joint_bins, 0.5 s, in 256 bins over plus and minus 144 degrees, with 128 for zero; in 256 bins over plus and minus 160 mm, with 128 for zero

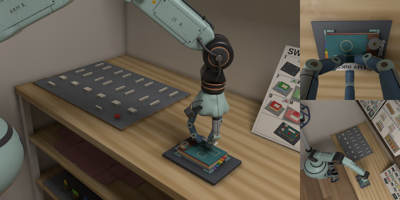R joints 46 49 73 7 53 -109, 412 -441 72, 0 1 -100, 50 86 0, 22, tips 0 -18 146, 16 9 146, -19 10 147. Torso joints 272. Base. Camera -264 -878 580, 64 62 -44, 70 -71 2

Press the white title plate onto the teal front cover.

128 129 127 128 129 128 13 128 128 128 128 128 128 128 128 128 128 128 128 128
